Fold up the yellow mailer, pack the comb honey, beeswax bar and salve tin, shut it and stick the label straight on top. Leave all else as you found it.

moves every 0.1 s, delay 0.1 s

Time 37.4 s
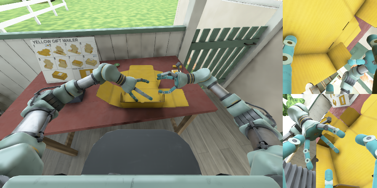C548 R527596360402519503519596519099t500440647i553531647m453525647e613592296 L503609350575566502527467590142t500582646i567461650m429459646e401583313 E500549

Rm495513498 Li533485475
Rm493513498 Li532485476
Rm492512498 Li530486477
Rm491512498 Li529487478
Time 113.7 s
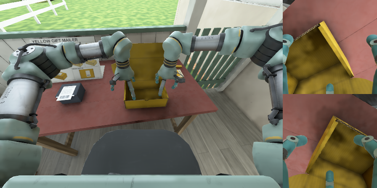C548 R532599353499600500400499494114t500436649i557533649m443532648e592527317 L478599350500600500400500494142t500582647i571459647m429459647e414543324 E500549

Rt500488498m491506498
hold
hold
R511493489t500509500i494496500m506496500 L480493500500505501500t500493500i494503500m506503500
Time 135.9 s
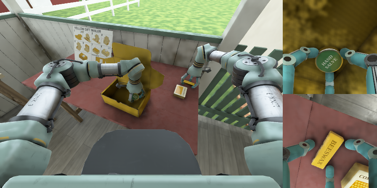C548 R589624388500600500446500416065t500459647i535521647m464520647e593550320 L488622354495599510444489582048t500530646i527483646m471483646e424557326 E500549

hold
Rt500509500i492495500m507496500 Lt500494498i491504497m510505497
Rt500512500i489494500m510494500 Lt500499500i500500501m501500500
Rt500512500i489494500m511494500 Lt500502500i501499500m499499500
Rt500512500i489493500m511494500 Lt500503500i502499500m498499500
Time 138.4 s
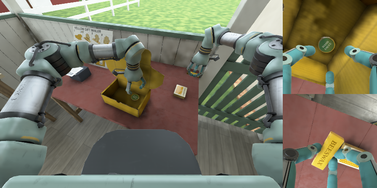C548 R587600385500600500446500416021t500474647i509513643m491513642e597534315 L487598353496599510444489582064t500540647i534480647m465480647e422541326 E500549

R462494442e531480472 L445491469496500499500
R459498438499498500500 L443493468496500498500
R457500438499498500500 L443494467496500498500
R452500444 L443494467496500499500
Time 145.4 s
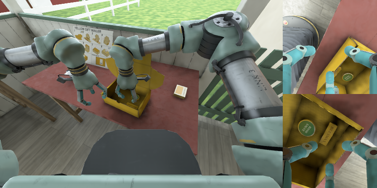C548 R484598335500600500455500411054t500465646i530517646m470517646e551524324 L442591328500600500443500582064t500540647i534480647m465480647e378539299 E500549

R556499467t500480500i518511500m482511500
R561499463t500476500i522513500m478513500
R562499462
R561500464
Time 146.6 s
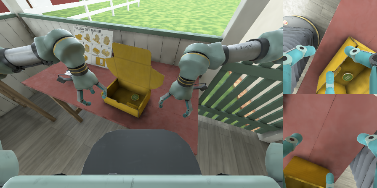C548 R542597321499600500455500411113t500435647i556532647m444532647e606522306 L442591328500600500443500582064t500540647i534480647m465480647e378539299 E500549

R553501543
R549502547500499499500
R542506551
R533511555
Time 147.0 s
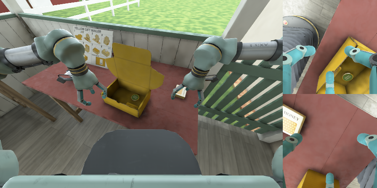C548 R558597335500600500456500410113t500435647i556532647m444532647e616524298 L442591328500600500443500582064t500540647i534480647m465480647e378539299 E500549

R523518559
R514523562
R509526563
R507526561 L500500499
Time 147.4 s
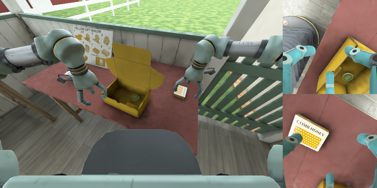C548 R566603354500600499456499410113t500435647i556532647m444532647e613528302 L442591328500600500443500582064t500540647i534480647m465480647e378539299 E500549

R504519544
hold
hold
hold
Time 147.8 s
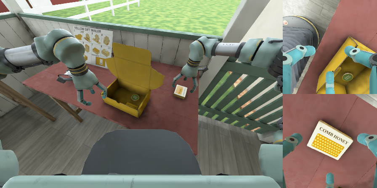C548 R568609368500600499456499410113t500435647i556532647m444532647e605533310 L442591328500600500443500582064t500540647i534480647m465480647e378539299 E500549

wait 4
R499500499
hold
R499500500
hold
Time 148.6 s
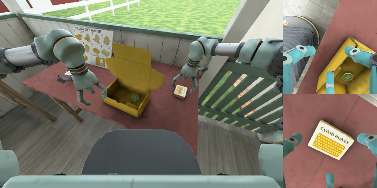C548 R568609368500600500456500410113t500435647i556532647m444532647e604533311 L442591328500600500443500582064t500540647i534480647m465480647e378539299 E500549

hold
hold
R501514499
R502526500
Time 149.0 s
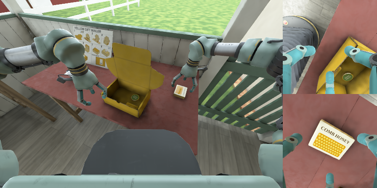C548 R567609368500600500456500410113t500435647i556532647m444532647e604533311 L442591328500600500443500582064t500540647i534480647m465480647e378539299 E500549

R503534500500501500500
R502532500
R501528499
R500523499
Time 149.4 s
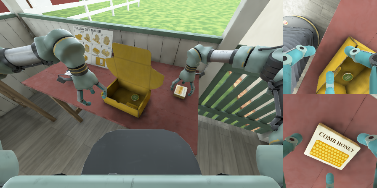C548 R568619368500600500455500411113t500435647i556532647m444532647e604538312 L442591328500600500443500582064t500540647i534480647m465480647e378539299 E500549

R500516499
hold
hold
hold
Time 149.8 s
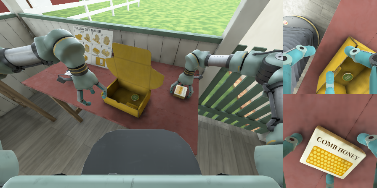C548 R568624369500600500455500411113t500435647i556532647m444532647e604542312 L442591328500600500443500582064t500540647i534480647m465480647e378539299 E500549

hold
Rt500511500i493496500m507496500
Rt500515500i490494500m510494500
Rt500512500i490494500m510494500
Rt500505500i490494500m510494500
Rt500491500i499499500m501499500
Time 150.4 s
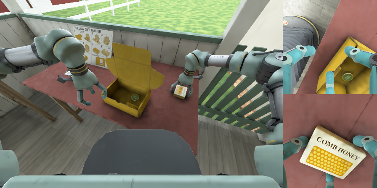C548 R568624369500600500455500411091t500448647i547527647m453527647e604542313 L442591328500600500443500582064t500540647i534480647m465480647e378539299 E500549

Rt500495500i496498500m504498500
Rt500503500i489494499m511494499
Rt500511500i483491498m516491498
hold
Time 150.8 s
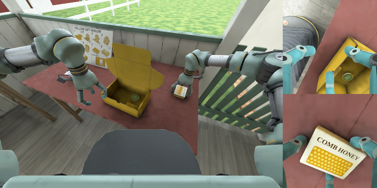C548 R568624368500600500455500411087t500445647i544524647m456524647e604542313 L442591328500600500443500582064t500540647i534480647m465480647e378539299 E500549

Rm515494498
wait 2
R500489499e499491499
R500477499e499484498
R500459499e500474495
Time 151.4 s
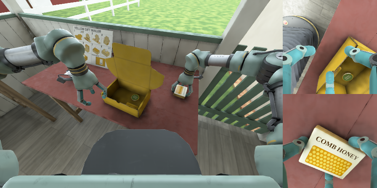C548 R568622368500600500455500411083t500448647i543523647m457523647e604542312 L442591328500600500443500582064t500540647i534480647m465480647e378539299 E500549

R500446498e500468493
R499441494
R497444488
R493455475
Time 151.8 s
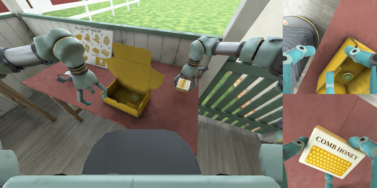C548 R568606368500600500455500411083t500448647i543523647m457522647e604532310 L442591328500600500443500582064t500540647i534480647m465480647e378539299 E500549

R490467462m516495498
R486478449
R484485442i485495498
R483488438
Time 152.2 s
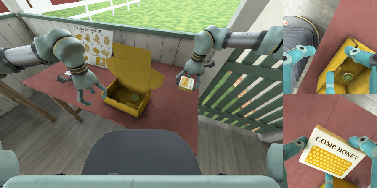C548 R565595356500600500455501411083t500448647i543523647m457523647e609524304 L442591328500600500443500582064t500540647i534480647m465480647e378539299 E500549

R483490436
R483490435
R484491439e513492483
R488494456e508494489
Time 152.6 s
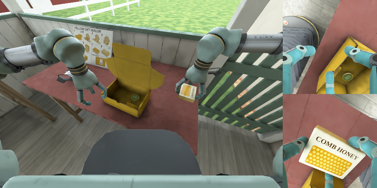C548 R559592336500600501455501411083t500448647i543523647m457523647e615522297 L442591328500600500443500582064t500540647i534480647m465480647e378539299 E500549

R494496475e503496494
Ri484495498e501499498
hold
R500500499
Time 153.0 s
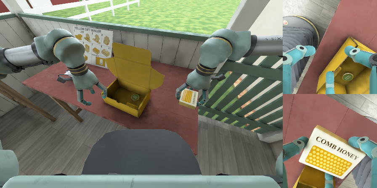C548 R557591327500600500455500411083t500448647i543523647m457523647e617520294 L442591328500600500443500582064t500540647i534480647m465480647e378539299 E500549

hold
Rm516496498 B500502498
B499510492
B497521483
B496532474
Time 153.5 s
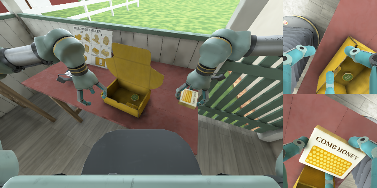C548 R556591327500600500455500411083t500448647i543523647m457523647e616520294 L442590328500600500443500582064t500540647i534480647m465480647e377539299 E500549

B495542466
B495551459
B494558453
B494563449
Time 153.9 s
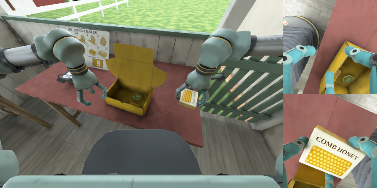C548 R557591327500600500455500411083t500448647i543523647m457523647e617520294 L442590328500600500443500582064t500540647i534480647m465480647e378539299 E500549

Ri484496498 B494567446
B494568445
B494567446
B494565448
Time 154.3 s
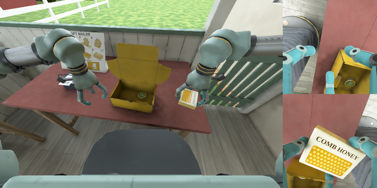C548 R557591327500600500455500411083t500448647i543523647m457523647e617520294 L442591328500600500443500582064t500540647i534480647m465480647e378539300 E500549

B494560451
R500500499 B495553456
B495545463
B496536471
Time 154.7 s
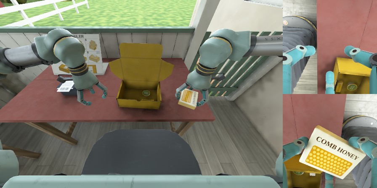C548 R557590327500600500455500411083t500448647i543523647m457523647e618520294 L442591328500600500443500582064t500540647i534480647m465480647e379539300 E500549

B497526479
B498515488
hold
Ri483496498
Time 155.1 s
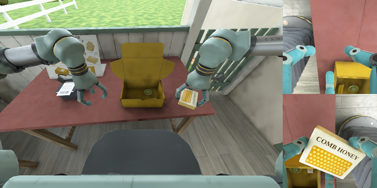C548 R557591327501600500455500411083t500448647i543523647m457523647e618520294 L442591328500600500443500582064t500540647i534480647m465480647e379539300 E500549

hold
hold
Rm517496498
hold
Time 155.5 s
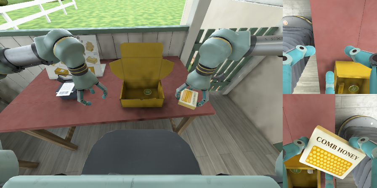C548 R557591327500600500455500411083t500448647i543524647m457523647e617520294 L442591328500600500443500582064t500540647i534480647m465480647e378539299 E500549

hold
R481501507500509500500
R461503515500517500500
R444504522500524500500
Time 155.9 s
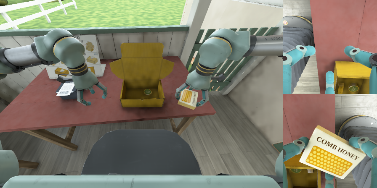C548 R556591328500600500453500411083t500448647i543524647m457524647e616520295 L442591328500600500443500582064t500540647i534480647m465480647e378539300 E500549

R439505524500527500500
R438505524500528500500
R439505523500528501500
R438504523501528501500
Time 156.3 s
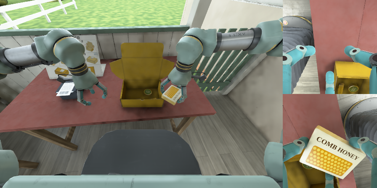C548 R538592335501600500431500428083t500449647i543524647m457524647e601520309 L442591328500600500443500582064t500540647i534480647m465480647e378539299 E500549

R438504524501528501500
R438504524501527500500
R439504524501527500500
R439505524500527500500e437507518
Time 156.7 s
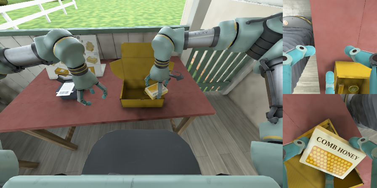C548 R517594343500600500412500453083t500449647i543524647m457524647e582522319 L442591328500600500443500582064t500540647i534480647m465480647e378539299 E500549

R439505524501528501500
R439505524501528501500
R442504523501526501500
R458503516501519501500
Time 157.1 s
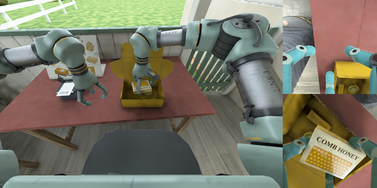C548 R498595352501600500402501482083t500449647i543524647m457524647e561525324 L442591328500600500443500582064t500540647i534480647m465480647e378539299 E500549

R477501508m517496497
hold
hold
hold
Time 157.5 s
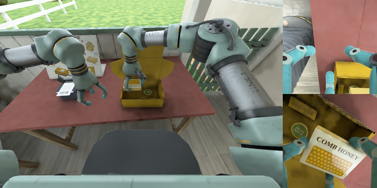C548 R487596356500600500400500499083t500449647i543524647m457524647e550527325 L442591328500600500443500582064t500540647i534480647m465480647e379539299 E500549

hold
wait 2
R502500499
hold
hold
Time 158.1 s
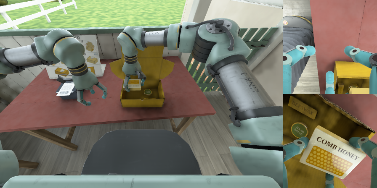C548 R487596356500600500400500499083t500449647i543524647m457524647e550527325 L442591328500600500443500582064t500540647i534480647m465480647e378539299 E500549

hold
R501513499
R501528499500501500500
R501543498
R501550499
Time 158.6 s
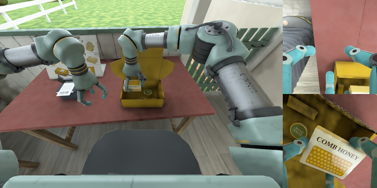C548 R487600356500600500400500499083t500449647i543524647m457524647e550530326 L442591328500600500443500582064t500540647i534480647m465480647e378539299 E500549

R501551498
R501548499t500504499
R500539499
R501528499t500504500m518496498
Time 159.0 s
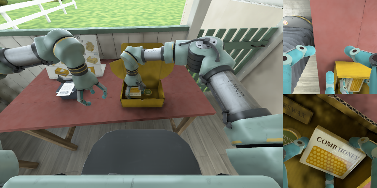C548 R487616356500600500400500500083t500449647i543524647m457524647e549540328 L442591328500600500443500582064t500540647i534480647m465480647e378539299 E500549

R501516499
Ri482496497
R500502499
hold
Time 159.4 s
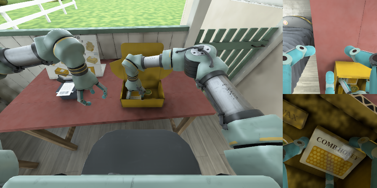C548 R487623356500600500400500500083t500449647i543524647m457524647e549545328 L442591328500600500443500582064t500540647i534480647m465480647e378539299 E500549

hold
Rt500502500i491498499m509498499 L506486516500500489500t500508500i507496500m493496500
Rt500501500i500500501m500500501 L511471533500499478500
Rt500498500i501501500m499501500 L514458547501499468500
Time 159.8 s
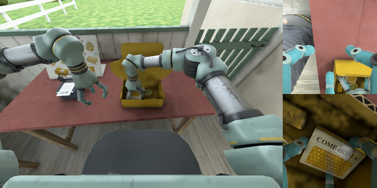C548 R487623356500600500400500500084t500448647i543524647m457524647e549545329 L443589330505600500444503582071t500544647i537478647m462478647e378539299 E500549

R500499499t500497500i502501500m498501500 L515454551501499465500
R501490499t500496500i503502500m497502500 L516454552502499464500t500501500
R501478499t500493500i508505500m493505500 L517454552502499464500
R501461499i507505500 L517456553502499464500
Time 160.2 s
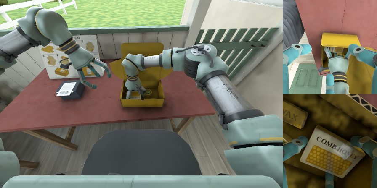C548 R487622356500600500400500500091t500445647i546526647m454526647e549544328 L449574346542591501448524582079t500548647i541476647m459476647e377542299 E500549

R501449499 L517458553501499466500
R501441499 L516465554501499472500
R504440498500499500500 L515473555501499479500
R522450493502495504500 L514483556
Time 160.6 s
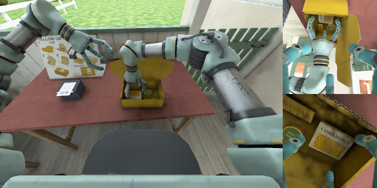C548 R487605356500600500400500500103t500440647i552530647m448529647e550535327 L455560364571570501459540582079t500548647i541476647m458476647e383546304 E500549

R543463488504491508500 L513490554
R559473484506488511500 L510496539
R566478483506486512500
R567479481506486513500
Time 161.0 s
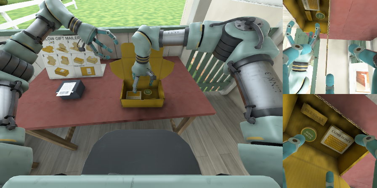C548 R500593353491600505401492490104t500440647i552530647m448530647e565526324 L459557380577564502462543582079t500548647i541476647m458476647e396543314 E500549

R567479481506486513500
R567479481507486513500 L499500499500499500500
R567480482507485513500
R565479484507485513500 L501500499
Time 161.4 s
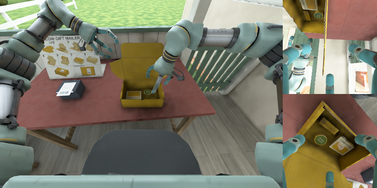C548 R521586347476596510406479473104t500440647i552530647m448530647e596527314 L459557381576564502461543582079t500548647i541476647m458476647e398543316 E500549

R562478487507485513500
R553475497508483515500
R542472508509480517500
R528467524511477520500
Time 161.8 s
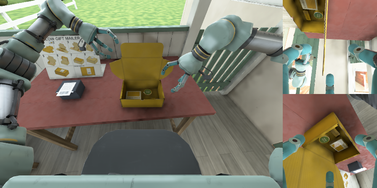C548 R540578345459590512417468455104t500440647i552530647m448530647e618531298 L459557381576564503461543582079t500548647i541476647m458476647e398543316 E500549

R516462537512475522500
R507460546513474523500
R501461551513475523500
R497468553511479519500
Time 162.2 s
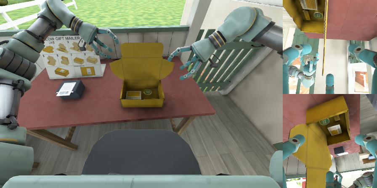C548 R545566356436576507442458430104t500440647i552530647m448530647e622536295 L459557381576564503461543581079t500548647i541476647m458476647e398543316 E500549

R494476554508485514500
R491485555506491508500
R490491552503496504500
R492496537
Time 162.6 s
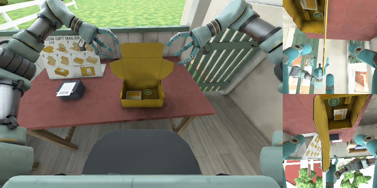C548 R542557374424565501462457418104t500440647i552530647m448530647e611537306 L459557381576565503461543581079t500548647i541476647m458476647e398543315 E500549

R495498520
hold
R500499501501501500500
hold
